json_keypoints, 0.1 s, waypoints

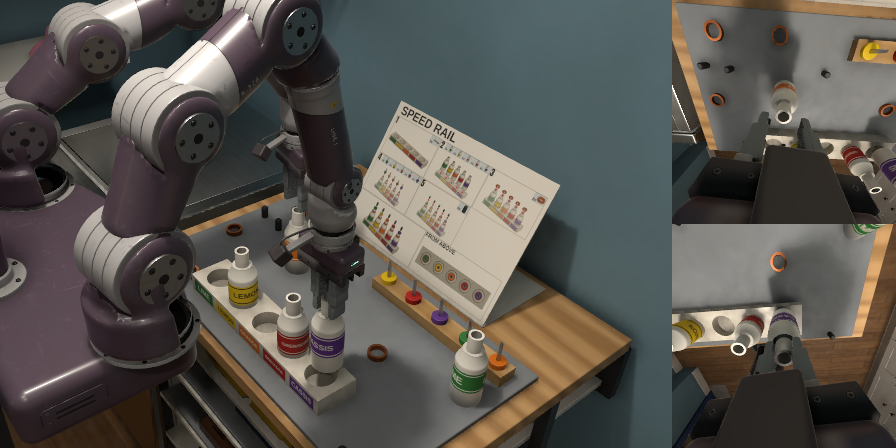R 371 -155 1044, 0 0 -100, 11 -99 0, 24. L 523 133 1030, -1 1 -100, -12 -99 -1, 43. Base. Camera -188 -831 1806, 53 63 -57, 78 -62 4
{"right": {"points": [371.4, -155.5, 1163.9, 368.9, -133.6, 1044.0, 373.9, -177.3, 1043.9]}, "left": {"points": [524.1, 131.9, 1149.7, 519.4, 101.4, 1029.5, 526.8, 163.9, 1029.8]}, "base": [0.0, 0.0, 0.000]}

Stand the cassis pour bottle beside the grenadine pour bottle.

{"right": {"points": [366.6, -156.1, 1159.6, 365.5, -146.1, 1039.6, 367.7, -166.0, 1039.6]}, "left": {"points": [525.1, 132.3, 1140.2, 520.2, 101.4, 1020.1, 528.4, 163.8, 1020.2]}, "base": [0.4, 0.5, 0.000]}
